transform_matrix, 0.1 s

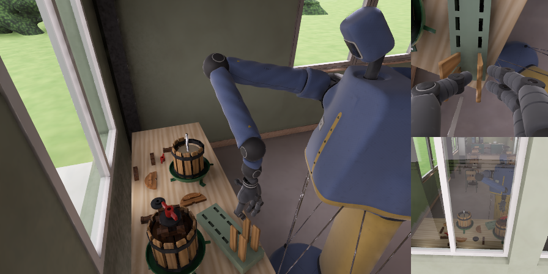R 438 169 242, 0 -1 -100, -71 -71 1, 25, tips 0 -24 176, 15 23 178, -15 23 178. Base. Camera 470 882 1095, 17 -83 -54, -98 -18 -4
matrix: 0.708 -0.706 -0.002 0.438 -0.706 -0.708 -0.011 0.169 0.006 0.010 -1.000 0.242; gripper: 0.025; thumb: 0.000 -0.024 0.176; index: 0.015 0.023 0.178; middle: -0.015 0.023 0.178
base: 0.000 0.000 0.000

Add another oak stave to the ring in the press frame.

matrix: 0.713 -0.701 -0.004 0.437 -0.701 -0.713 -0.010 0.169 0.004 0.010 -1.000 0.237; middle: -0.015 0.022 0.178
base: 0.000 0.000 0.001
